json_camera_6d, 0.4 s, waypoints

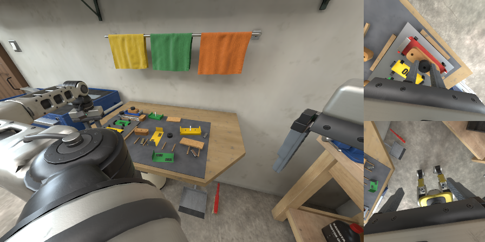R 181 89 137, 0 84 54, 56 44 -70, 110. L -415 50 586, 0 85 53, -97 14 -22, 29. Base. Head 56 32. Camera 431, 0 -84 -54
{"right": {"position": [0.181, 0.089, 0.137], "rotation": [0.829, -0.300, 0.472, 0.559, 0.444, -0.700], "gripper": 0.110}, "left": {"position": [-0.415, 0.050, 0.586], "rotation": [0.257, 0.516, -0.817, -0.966, 0.135, -0.219], "gripper": 0.029}, "base": [0.000, 0.000, 0.000], "head": [0.977, 0.566]}

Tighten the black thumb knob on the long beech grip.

{"right": {"position": [0.181, 0.089, 0.137], "rotation": [0.829, -0.300, 0.472, 0.559, 0.444, -0.700], "gripper": 0.110}, "left": {"position": [-0.415, 0.050, 0.586], "rotation": [0.250, 0.518, -0.818, -0.968, 0.132, -0.213], "gripper": 0.044}, "base": [0.000, 0.000, 0.000], "head": [0.976, 0.566]}
